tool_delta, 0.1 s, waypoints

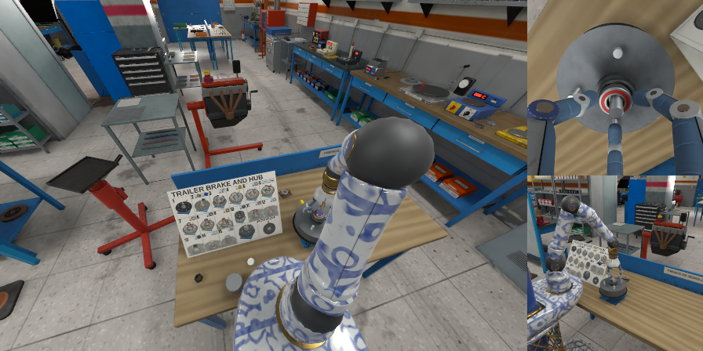R 236 632 405, 0 100 0, -51 0 86, 47, tips 0 -31 147, 28 16 146, -27 15 147. Base. Head -15 46. Camera 1616, 0 72 70, 100 0 0

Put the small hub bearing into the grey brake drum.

R500500500501499500484t500509500i492496500m509495500 B500501500 E503500
